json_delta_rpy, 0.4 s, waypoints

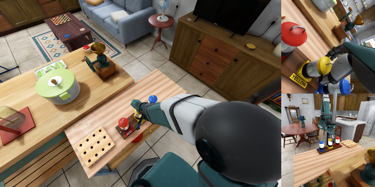R 179 474 133, 20 2 -98, 1 100 3, 62, tips 15 8 125, 24 85 126, 6 85 125. Base. Head 50 57. Camera -15 227 805, 35 42 -84, 77 -64 0

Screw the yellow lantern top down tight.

{"arm": {"position": {"x": -2.4, "y": -0.6, "z": -0.2}, "rotation": {"roll": -0.5, "pitch": -17.7, "yaw": 19.6}, "grip": 0.56, "thumb": {"thumb_x": 0.0, "thumb_y": 3.9, "thumb_z": 0.0}, "index": {"index_x": 0.0, "index_y": -3.0, "index_z": 0.0}, "middle": {"middle_x": 0.0, "middle_y": -5.0, "middle_z": 0.0}}}
